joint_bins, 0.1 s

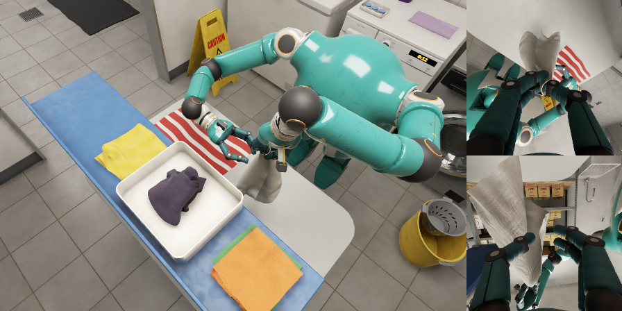R joints 49 54 -23 104 130 -64 -151, 435 -70 1046, -12 97 -22, -99 -12 1, 29, tips 0 -23 146, 12 23 147, -12 23 147. L joints 121 42 -61 64 118 -107 -168, 488 27 1217, -12 -26 -96, 67 -74 11, 0, tips 0 0 144, 12 -1 146, -12 -6 148. Torso joints 460. Base. Camera 845 239 1809, -41 -37 -83, -70 72 2

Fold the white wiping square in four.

129 126 126 128 126 130 129 59 128 128 128 128 128 128 128 128 128 128 128 128 128 128 128 128 0 128 128 128 128 128 128 128 128 128 128 128 128 128
